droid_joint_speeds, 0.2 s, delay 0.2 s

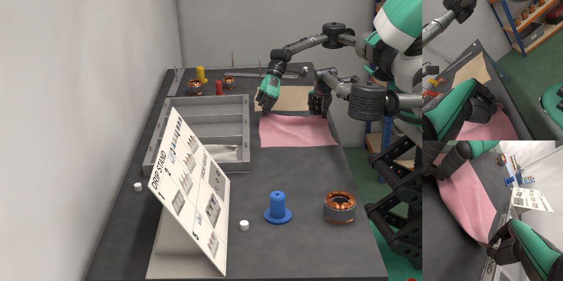R joints 104 76 -88 116 99 -48 -51, 545 -225 49, 42 -9 -90, 21 98 0, 0, tips 15 40 124, 16 55 125, 7 44 65, -10 42 58, -22 41 53. L joints 115 14 -98 111 102 -45 -8, 336 -161 35, 0 0 -100, 19 98 0, 0, tips 15 -46 122, 19 -58 125, 3 -58 125, -13 -52 121, -27 -54 109. Torso joints 143. Base. Camera 928 1461 845, -9 -88 -46, -99 14 -7

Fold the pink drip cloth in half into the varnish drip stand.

[0.04, -0.09, -0.02, -0.02, -0.05, 0.00, 0.10, 1.00, 0.000, 0.000, 0.000, 0.000, 0.000, 0.000, 0.000, 0.000, 0.000, 0.000, 0.000, 0.000, 0.000, 0.000, 0.000, 0.00, 0.07, 0.02, 0.03, 0.03, -0.03, -0.04, 1.00, 0.000, 0.000, 0.000, 0.000, 0.000, 0.000, 0.000, 0.000, 0.000, 0.000, 0.000, 0.000, 0.000, 0.000, 0.000, -0.001, 0.000, 0.000, 0.00]
